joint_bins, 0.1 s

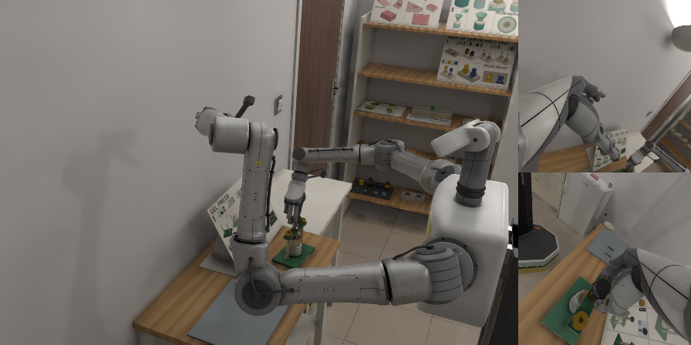R joints 53 65 -57 66 120 -76 -86, 638 -461 181, -1 -2 -100, 2 100 -2, 39, tips 14 23 134, 26 78 135, 7 78 135, -11 43 69. L joints 71 35 3 105 75 -87 74, 651 107 768, -4 -89 -45, -98 13 -16, 104, tips 9 10 133, 25 -112 135, 7 -113 135, -11 -113 131. Torso joints 856. Base. Camera 102 1242 1252, 34 -83 -44, -92 -39 3

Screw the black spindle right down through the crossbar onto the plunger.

124 140 120 151 118 164 175 56 127 126 130 128 128 128 128 128 128 128 128 127 128 128 128 128 128 128 128 255 128 128 128 128 128 128 128 128 128 128 128 128 128 128 128 128
